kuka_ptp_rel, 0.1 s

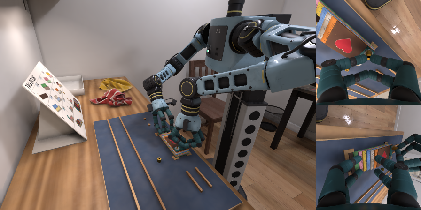R joints 45 -3 -71 69 -105 60 125, 364 217 44, -24 66 -71, -25 67 70, 28, tips 18 -23 131, 19 22 131, -19 22 131, -19 -22 131. L joints 32 90 -64 134 -120 70 -157, 311 343 51, 6 10 -99, -88 47 0, 3, tips 19 10 109, 19 -10 109, -19 -5 107, -19 6 107. Torso joints 723. Base. Camera 454 801 440, -8 -90 -43, -100 8 2

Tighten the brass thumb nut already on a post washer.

R: GRIP(27.9)
L: GRIP(0.0)
